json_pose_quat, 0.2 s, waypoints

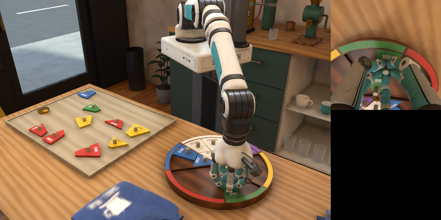R 348 670 42, 0 0 -100, 50 -86 0, 18, tips 0 -16 146, 15 -5 147, 10 14 146, -10 14 147, -16 -5 146. Base. Camera 803 1179 637, -40 -79 -47, -88 47 -3
{"arm": {"position": [0.348, 0.670, 0.042], "rotation": [0.002, 0.966, 0.260, -0.001], "gripper": 0.018, "thumb": [0.000, -0.016, 0.146], "index": [0.015, -0.005, 0.147], "middle": [0.010, 0.014, 0.146], "ring": [-0.010, 0.014, 0.147], "little": [-0.016, -0.005, 0.146]}, "base": [0.000, 0.000, 0.000]}

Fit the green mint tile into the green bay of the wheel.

{"arm": {"position": [0.348, 0.670, 0.051], "thumb": [0.000, -0.016, 0.147], "index": [0.016, -0.005, 0.147], "middle": [0.009, 0.013, 0.146], "ring": [-0.011, 0.014, 0.147], "little": [-0.015, -0.005, 0.146]}}
